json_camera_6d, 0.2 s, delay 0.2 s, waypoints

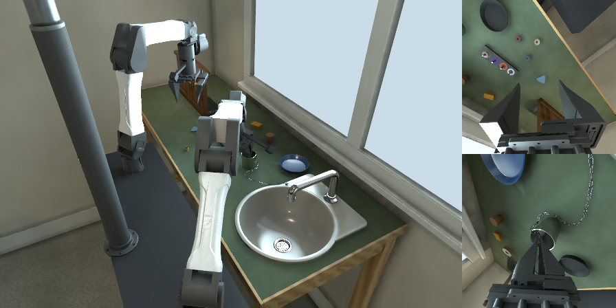R 65 -4 1125, 13 40 91, -63 74 -24, 3. L -164 -201 1198, 1 81 58, -99 -9 15, 75. Camera 1538, -2 -81 -59
{"right": {"position": [0.065, -0.004, 1.125], "rotation": [0.768, 0.540, -0.344, -0.627, 0.743, -0.235], "gripper": 0.003}, "left": {"position": [-0.164, -0.201, 1.198], "rotation": [-0.171, 0.578, -0.798, -0.985, -0.090, 0.146], "gripper": 0.075}}

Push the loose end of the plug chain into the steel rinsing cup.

{"right": {"position": [0.065, -0.005, 1.125], "rotation": [0.768, 0.543, -0.339, -0.627, 0.746, -0.224], "gripper": 0.014}, "left": {"position": [-0.164, -0.201, 1.198], "rotation": [-0.175, 0.580, -0.796, -0.985, -0.096, 0.146], "gripper": 0.075}}
